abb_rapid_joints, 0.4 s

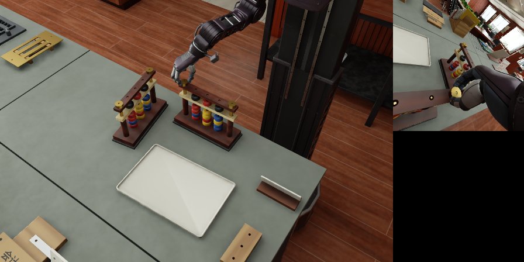R joints -20 12 6 123 -10 -76 40, 334 -282 196, -1 -1 -100, 78 -63 -1, 20, tips 12 24 104, 20 56 105, 5 58 105, -8 36 48, -18 35 44. Torso joints 922. Base. Camera 1102 363 1061, -52 -41 -75, -60 80 -1
MoveAbsJ [-20.1,12.0,6.2,123.2,-10.4,-75.7,40.5], vmax, fine, tool0;
g_MoveTo 20.2;
Set_thumb [12.1,24.0,104.0];
Set_index [20.0,55.7,104.9];
Set_middle [5.3,57.9,104.9];
Set_ring [-8.4,36.1,48.0];
Set_little [-18.4,34.7,43.9];
Set_torso [922.0];
Set_base [0.0,0.0,0.0];

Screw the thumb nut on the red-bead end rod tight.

MoveAbsJ [-14.4,-1.9,10.8,121.4,-26.0,-81.1,45.0], vmax, fine, tool0;
g_MoveTo 5.2;
Set_thumb [14.1,33.9,101.7];
Set_index [19.1,51.3,104.1];
Set_middle [5.2,52.3,103.8];
Set_ring [-8.4,36.1,47.0];
Set_little [-18.4,34.7,42.8];
Set_torso [921.1];
